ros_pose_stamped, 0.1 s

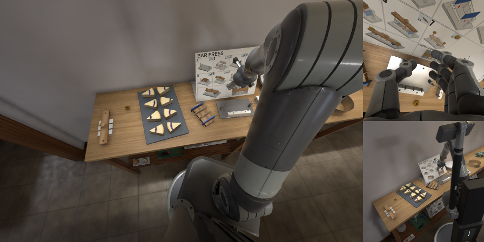R 649 63 158, 45 6 -89, 66 -69 29, 32, tips 0 -29 176, 30 26 178, 0 26 178, -30 27 178. Base. Camera 1 179 755, 44 16 -88, 34 -94 0
pose: {position: {x: 0.6486, y: 0.0626, z: 0.1583}, orientation: {x: 0.893, y: 0.388, z: 0.221, w: 0.065}}
gripper: {position: 0.0317}
thumb: {thumb_x: 0.0000, thumb_y: -0.0286, thumb_z: 0.1759}
index: {index_x: 0.0303, index_y: 0.0262, index_z: 0.1782}
middle: {middle_x: 0.0000, middle_y: 0.0264, middle_z: 0.1783}
ring: {ring_x: -0.0303, ring_y: 0.0265, ring_z: 0.1779}
base: {forward: 0.0000, left: 0.0000, turn_left: 0.000}

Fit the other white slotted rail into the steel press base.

pose: {position: {x: 0.6609, y: 0.0072, z: 0.1490}, orientation: {x: 0.906, y: 0.363, z: 0.206, w: 0.075}}
gripper: {position: 0.0321}
thumb: {thumb_x: 0.0000, thumb_y: -0.0287, thumb_z: 0.1759}
index: {index_x: 0.0303, index_y: 0.0263, index_z: 0.1782}
middle: {middle_x: 0.0000, middle_y: 0.0265, middle_z: 0.1782}
ring: {ring_x: -0.0303, ring_y: 0.0259, ring_z: 0.1778}
